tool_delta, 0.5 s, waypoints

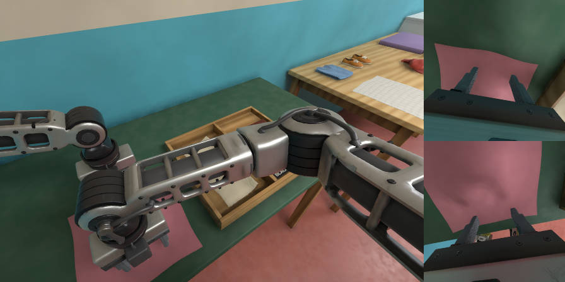R -134 432 124, 0 100 0, 84 0 55, 70. L -230 432 270, 0 100 0, 83 0 55, 70. Base. Camera 480, 0 69 72, 100 0 0

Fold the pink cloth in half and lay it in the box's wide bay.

R498482535500500500500 L498482536500500500500 B500500500
